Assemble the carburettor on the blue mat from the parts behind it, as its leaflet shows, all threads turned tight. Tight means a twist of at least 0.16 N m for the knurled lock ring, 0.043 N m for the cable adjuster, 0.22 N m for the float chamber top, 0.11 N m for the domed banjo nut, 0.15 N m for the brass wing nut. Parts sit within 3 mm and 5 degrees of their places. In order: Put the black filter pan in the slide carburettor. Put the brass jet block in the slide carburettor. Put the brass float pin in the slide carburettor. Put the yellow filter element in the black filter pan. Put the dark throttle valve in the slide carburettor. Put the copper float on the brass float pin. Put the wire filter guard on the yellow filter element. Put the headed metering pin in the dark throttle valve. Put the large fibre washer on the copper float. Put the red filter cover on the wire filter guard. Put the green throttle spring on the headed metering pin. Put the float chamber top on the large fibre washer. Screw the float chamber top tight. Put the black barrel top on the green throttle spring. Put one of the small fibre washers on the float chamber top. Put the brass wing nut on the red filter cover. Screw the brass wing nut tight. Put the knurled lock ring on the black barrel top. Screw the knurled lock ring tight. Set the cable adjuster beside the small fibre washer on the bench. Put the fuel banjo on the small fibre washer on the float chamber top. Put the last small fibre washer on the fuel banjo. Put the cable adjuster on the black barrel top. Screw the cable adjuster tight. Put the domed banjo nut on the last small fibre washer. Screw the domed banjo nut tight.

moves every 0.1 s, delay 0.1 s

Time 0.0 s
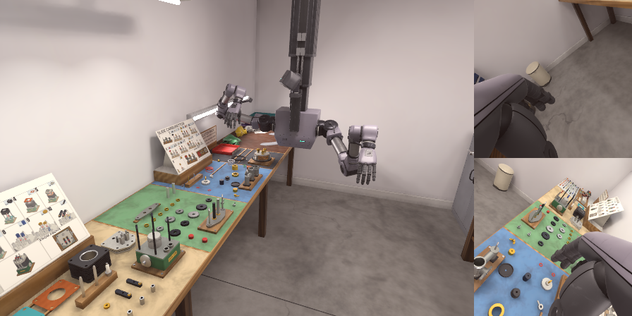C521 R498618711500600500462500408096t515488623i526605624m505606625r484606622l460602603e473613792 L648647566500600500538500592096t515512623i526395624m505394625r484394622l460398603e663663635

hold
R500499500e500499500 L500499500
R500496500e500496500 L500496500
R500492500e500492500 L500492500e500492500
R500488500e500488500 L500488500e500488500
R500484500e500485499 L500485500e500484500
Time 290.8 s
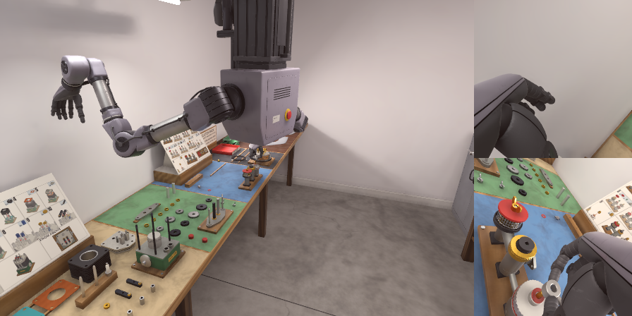C521 R531673694499600500407499464008t515529608i522559610m505544567r488541559l473538554e583597636 L340567529500600500580500440096t515512623i526395624m505394625r484394622l460398603e403584497

hold
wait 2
R500500499
R499500499
hold
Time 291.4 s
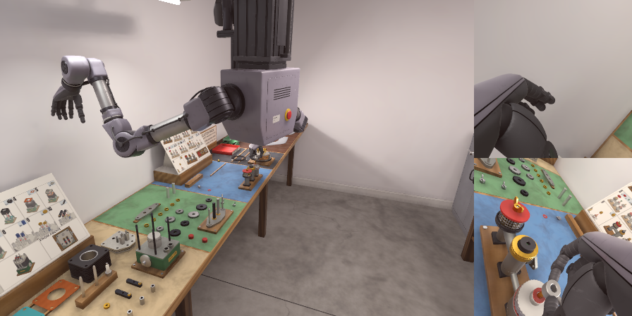C521 R531673693500600500407500464008t515529608i522559610m505544567r488541559l473538554e583597636 L340567529500600500580500440096t515512623i526395624m505394625r484394622l460398603e403583497

hold
hold
R498503500
R496507500
R497511500
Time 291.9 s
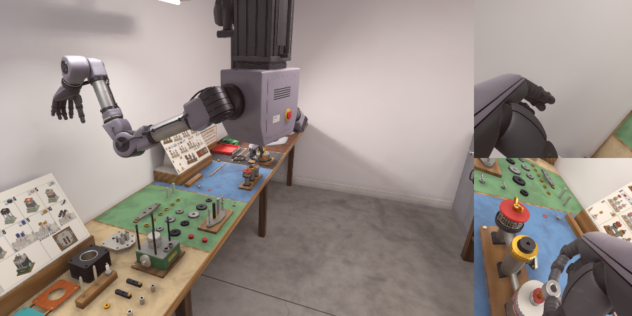C521 R530674693500600500407500464008t515529608i522559610m505544567r488541559l473538554e581599636 L340567529500600500580500440096t515512623i526395624m505394625r484394622l460398603e403583497

R500512500
R500512500t500503500i500496498r500501499l500501499
R500512499
R500507500501499500500
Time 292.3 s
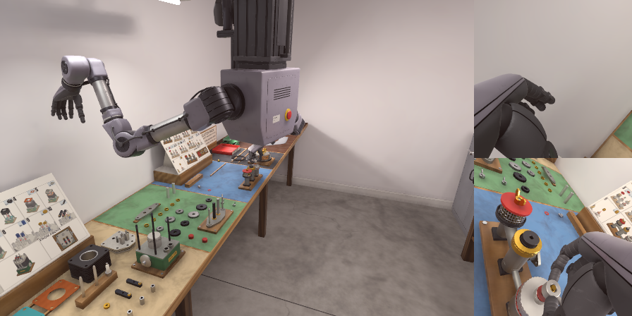C521 R529679693500600499407500464008t515529608i522559609m505544567r488542559l473539554e577602635 L340567529500600500580500440096t515512623i526395624m505394625r484394622l460398603e403584497

hold
hold
hold
R500500500
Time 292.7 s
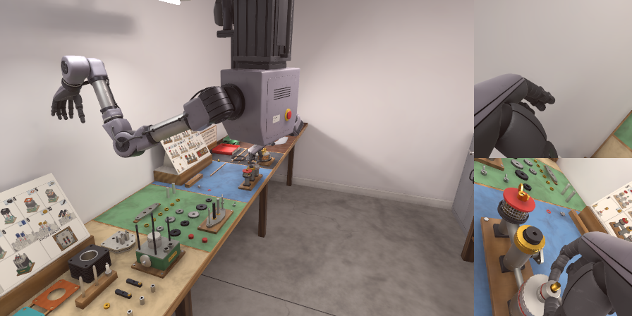C521 R529680693500600500407500464008t515529609i522559609m505544567r488542559l472539553e577602635 L340567529500600500580500440096t515512623i526395624m505394625r484394622l460398603e403584497

hold
R500500500500504500500
R500500500500511500500
R501500500500516500500
R501500500500518500500
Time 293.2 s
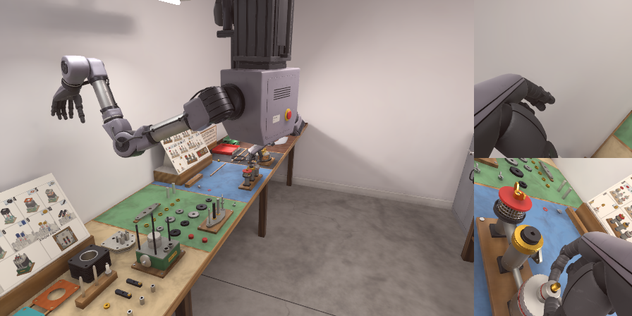C521 R530680693500600500404500474008t515529609i522559609m505544567r488542558l472539553e582601634 L340567529500600500580500440096t515512623i526395624m505394625r484394622l460398603e403583497

R501500501500518500500
R500500501500517501500
R500500500500513501500
R500500500500507500500
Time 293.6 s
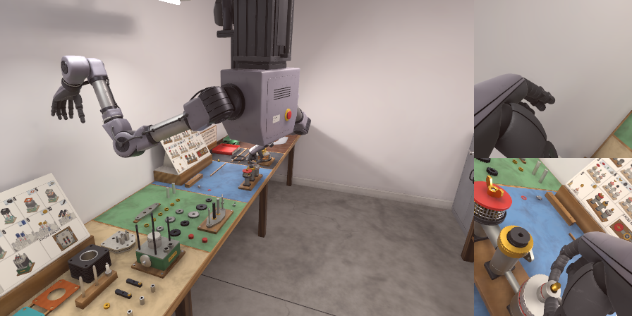C521 R530680694500600500400500499008t515529609i522559609m505544567r488542558l472539553e589598631 L340567529500600500580500440096t515512623i526395624m505394625r484394622l460398603e403583497

hold
hold
hold
Rt501502499i500498499
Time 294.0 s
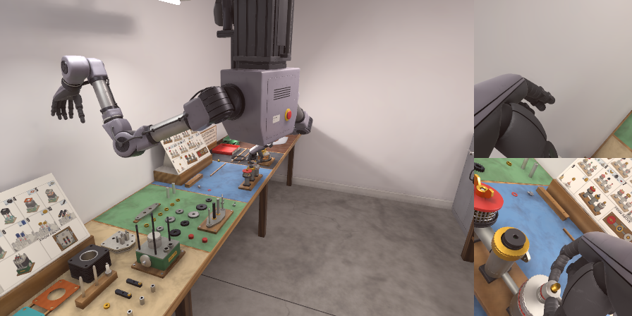C521 R530680694500600500400500503008t515529609i522559609m505544567r488542558l472539553e589598631 L340567529500600500580500440096t515512623i526395624m505394625r484394622l460398603e403583497

Rt500499500i500499500
Ri500501500
Rt500499500
Rt500499500i500502500
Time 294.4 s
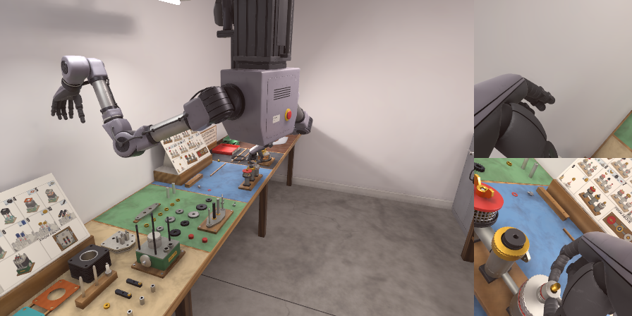C521 R530680694500600500400500503009t514527609i522560610m505544567r488542558l472539553e589598631 L340567529500600500580500440096t515512623i526395624m505394625r484394622l460398603e403583497

Rt500498500
Rt500496500i500504500
Rt500498500i500505500m500500503r500499502l500499502
Rt501501500m500500505r500499505l500499504
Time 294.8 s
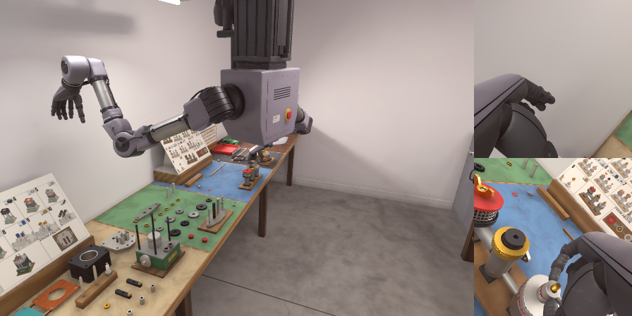C521 R530680694500600500400500503014t514524609i522563610m505544567r488542559l472539553e589598631 L340567529500600500580500440096t515512623i526395624m505394625r484394622l460398603e403583497

Rt501503500m500500506r500499505l500499504
R500496499r500499505l500499504
R500489499m500500503
R501484500
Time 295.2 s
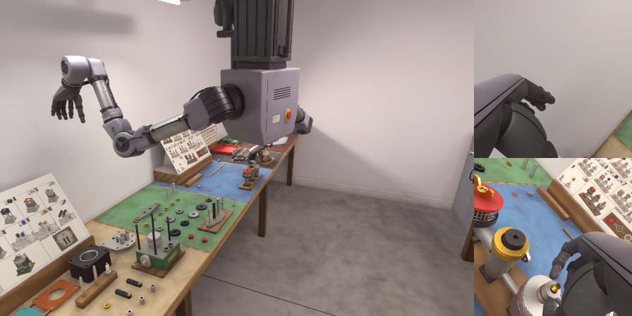C521 R530679693500600500400500503013t515527609i523566610m505544573r489540565l473538558e590597632 L340567529500600500580500440096t515512623i526395624m505394625r484394622l460398603e403583497

R501483501r500500501
R494486497500498500500i500501500
R484491490500496500500
R472496481499493500500t500499500
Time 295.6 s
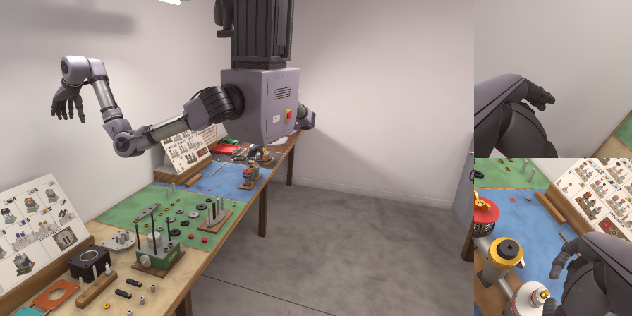C521 R528672693500600500400500501013t515527609i523566610m505543574r489540566l473538559e593593633 L340567529500600500580500440096t515512623i526395624m505394625r484394622l460398603e403583497

R460501473499490501500
R451504468500487501500
R446506464500486500500
R445508464500486500500
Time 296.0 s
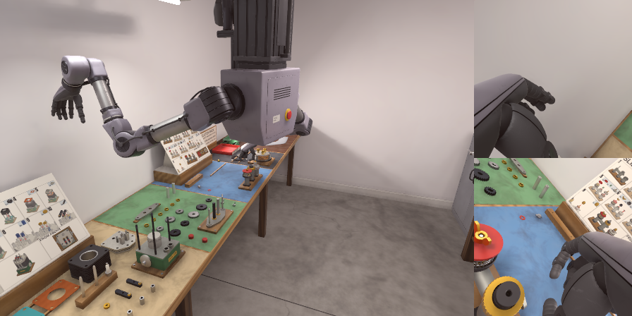C521 R510673681500600500401500485014t515526609i523567610m505543574r489540566l473538559e582607627 L340567529500600500580500440096t515512623i526395624m505394625r484394622l460398603e403584497

R444510464500486500500
R444513464500486500500
R445515464500486500500
R446517465500486500500
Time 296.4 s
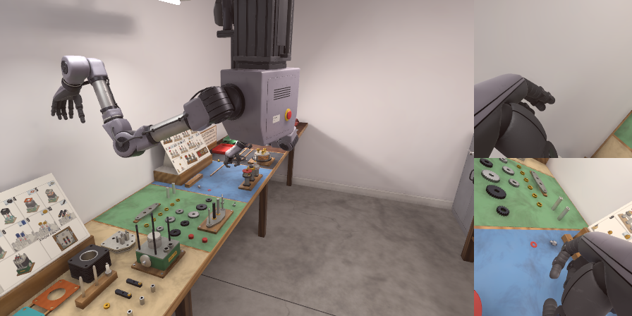C521 R486678666500600500407500464014t515526609i523567610m505543574r489540566l473538559e558622616 L340567529500600500580500440096t515512623i526395624m505394625r484394622l460398603e403584497

R447521465500486500500
R450527467500486500500
R455534470500487500500
R467533479501490500500
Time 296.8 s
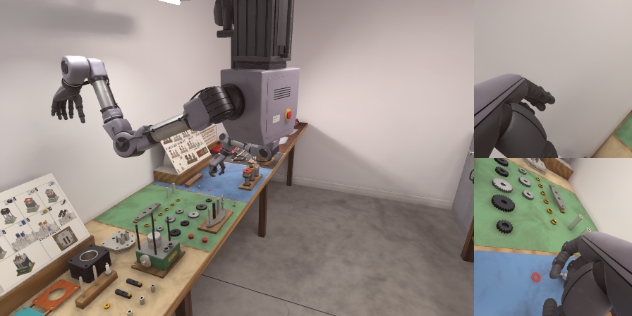C521 R464689651500600499416499446014t515526609i523567610m505543574r489540566l473538559e531626607 L340567529500600500580500440096t515512623i526395624m505394625r484394622l460398603e403584497

R481530488501494500500
R493521495501497500500
R499510498
hold
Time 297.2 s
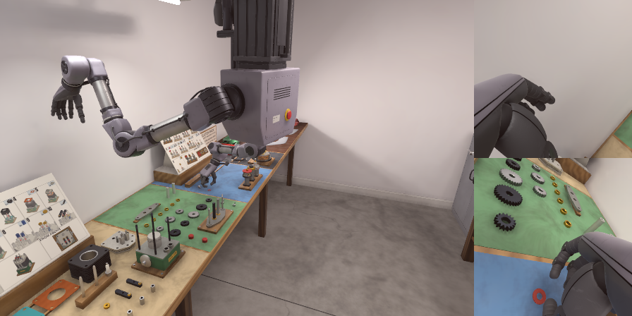C521 R456700646500600500421500439014t515526609i523567610m505543574r489540566l473538559e522623607 L340567529500600500580500440096t515512623i526395624m505394625r484394622l460398603e403584497

R500500500
hold
R500504501
R500511501
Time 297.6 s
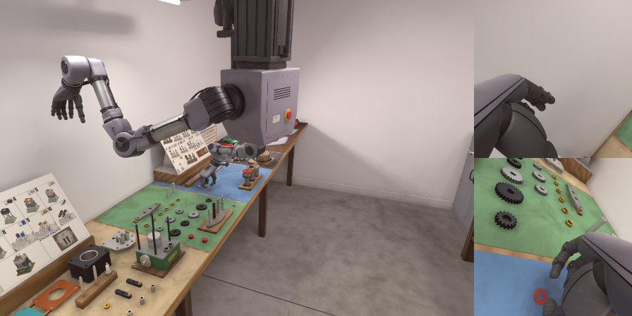C521 R456700646500600500421500439014t515526609i523567610m505543574r489540566l473538559e522623607 L340567529500600500580500440096t515512623i526395624m505394625r484394622l460398603e403583497

R500514500
R500511500
R501507500
hold
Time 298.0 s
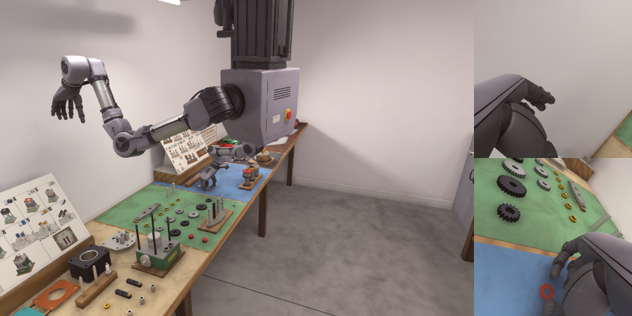C521 R456705646500600500421500439014t515526609i523567610m505543574r489540566l473538559e520622608 L340567529500600500580500440096t515512623i526395624m505394625r484394622l460398603e403583497

R500501500
Rt500502500i500498500
R500500500499500500500t500505500i499495500
hold
Ri499495500
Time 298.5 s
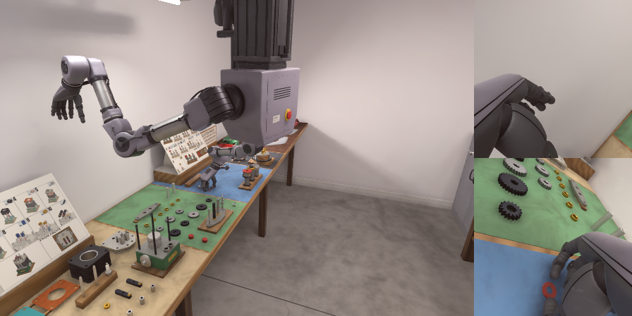C521 R456705646500600499421500439010t515529608i522563610m505543574r489540566l473538559e519621609 L340567529500600500580500440096t515512623i526395624m505394625r484394622l460398603e403584497

Rt500502500i499495500
Ri499495500
Rt500499499i500499499
R500501500t501501498i500498498m500500497r500500498l500500498
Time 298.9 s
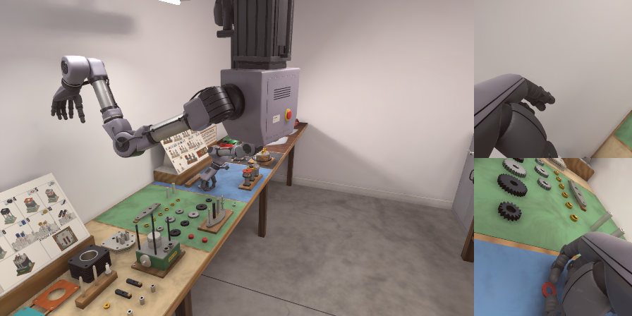C521 R456705646500600499421499439006t515530609i522559610m505543574r489540566l473538559e519621609 L340567529500600500580500440096t515512623i526395624m505394625r484394622l460398603e403583497

Rt501502498r500500497
Rt501504499i500496499m500500497l500500497
Rm500500497r500500497
Rm500500497r500500497l500500498
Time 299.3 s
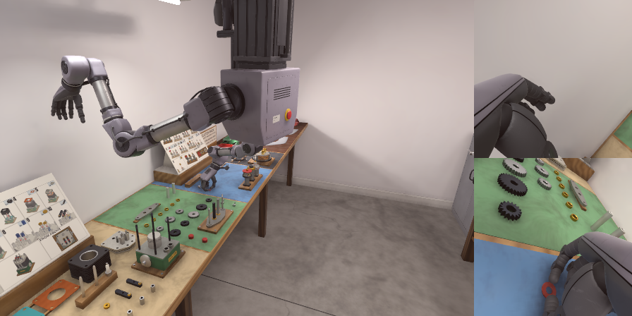C521 R456705646500600499421499439007t515530608i522559609m505544571r489540563l473538556e519621609 L340567529500600500580500440096t515512623i526395624m505394625r484394622l460398603e403583497

Rm500500497l500501498
R500499500m500500497r500501498
R501491500
R503482502
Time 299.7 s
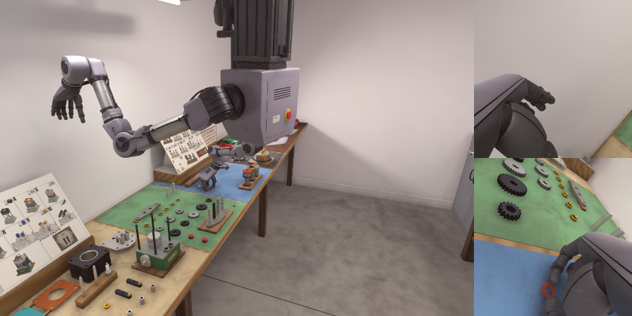C521 R456705646500600499421499439006t515530608i522559610m505544567r489541560l473538554e520622608 L340567529500600500580500440096t515512623i526395624m505394625r484394622l460398603e403584497

R510473506500499500500
R518467512500498500500
R530465520500498500500
R540467526500497500500
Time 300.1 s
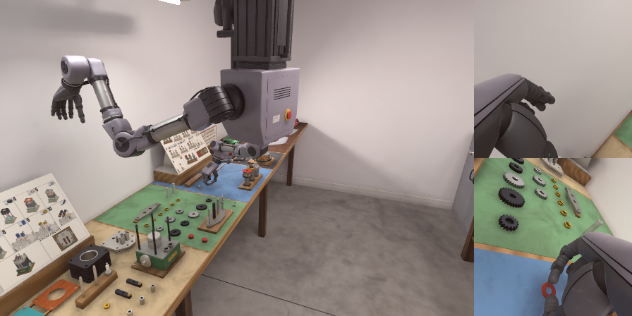C521 R462693650500600500422500438006t515530608i522559610m505544566r488541560l473538554e531625609 L340567529500600500580500440096t515512623i526395624m505394625r484394622l460398603e403583497

R547470531499497500500
R549476532499497500500
R551480534499496500500
R550484533500496500500
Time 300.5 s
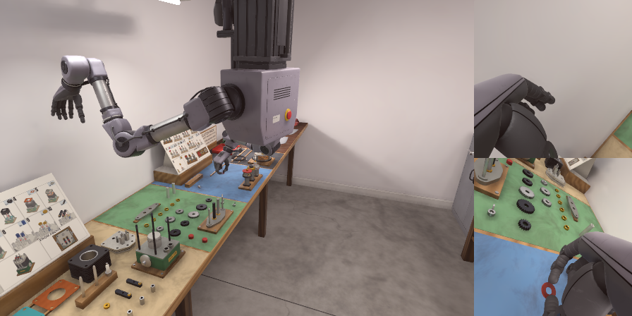C521 R482681663499600500425500434006t515530608i522559610m505544566r488541560l473538554e550620621 L340567529500600500580500440096t515512623i526395624m505394625r484394622l460398603e403583497

R550486534500497500500
R551488534499497499500
R551490534499497499500
R551491534500497500500
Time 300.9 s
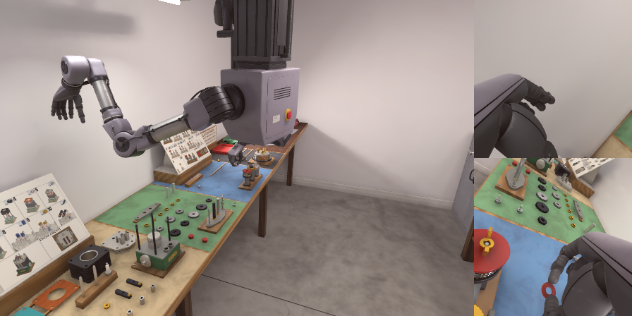C521 R504675677500600499428499430006t515530608i522559610m505544566r488541560l473538554e563610632 L340567529500600500580500440096t515512623i526395624m505394625r484394622l460398603e403583497

R550494532500497500500
R546496530500497500500
R536500525500497500500
R525503517
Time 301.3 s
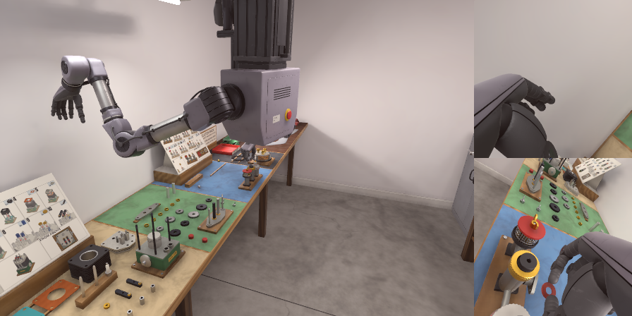C521 R525672690499600499432499427006t515530608i522559610m505544566r488541560l473538554e565602640 L340567529500600500580500440096t515512623i526395624m505394625r484394622l460398603e403583497

R511503507
R504501502
hold
hold
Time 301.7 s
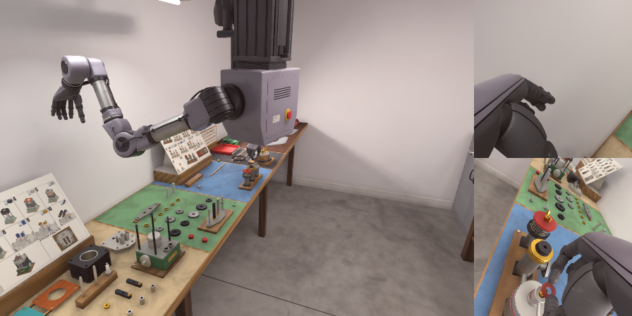C521 R529673693499600499432499426006t515530608i522559610m505544566r488541560l473538554e563601641 L340567529500600500580500440096t515512623i526395624m505394625r484394622l460398603e403584497

R499504499
R499508498
R500509499
R500508500
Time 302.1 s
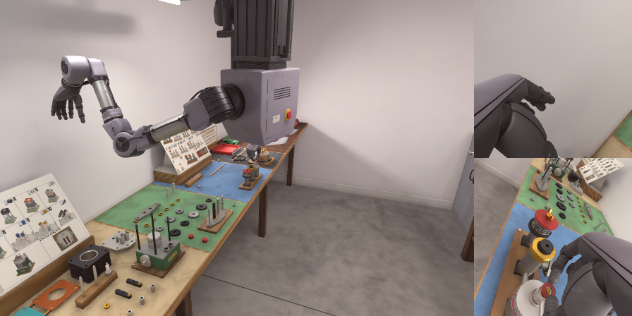C521 R529676693500600499432499426006t515530608i522559610m505544566r488541560l473538554e562602641 L340567529500600500580500440096t515512623i526395624m505394625r484394622l460398603e403584497

R499505500
hold
hold
hold
hold
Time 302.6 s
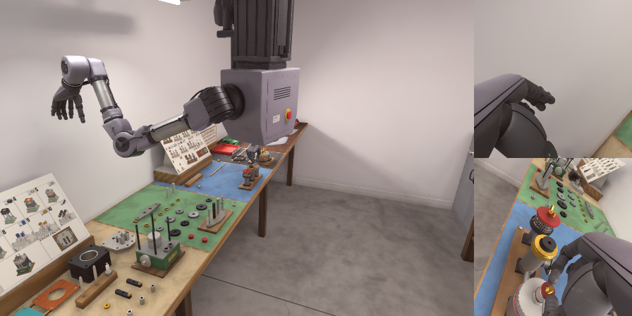C521 R529677693500600499432499426006t515530608i522559610m505544566r488541560l473538554e560602641 L340567529500600500580500440096t515512623i526395624m505394625r484394622l460398603e403583497

Rt501502500i500498499
Rt499500500i500499500
Rt500499500i500501500
hold
Rt500498500i500503500
